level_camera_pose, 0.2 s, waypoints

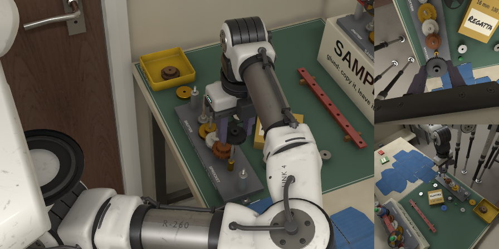R 100 775 698, 1 100 -1, 93 -1 37, 42. Base. Camera 908, 1 74 68, 100 -1 0
R525694424501600499593499537042 B500500500

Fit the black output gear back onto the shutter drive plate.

R525695425501600499593500537032
